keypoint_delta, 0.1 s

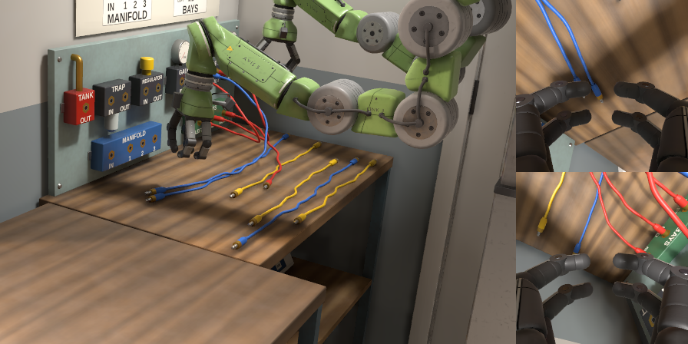R 74 394 1997, -7 100 -1, -99 -8 -10, 22, tips 19 -19 131, 18 19 130, -18 19 131, -18 -19 130. L -114 490 1502, -12 99 -6, 44 0 -90, 23, tips 19 19 131, 18 -19 131, -18 -20 131, -18 20 131. Base. Camera 589, 3 32 95, 100 -9 0

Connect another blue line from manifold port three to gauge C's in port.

R516552509515498493506502514t500500500i500500500m500501500r500500500 L485521508521502505503501505t499500500i500499500m500499500r500501500
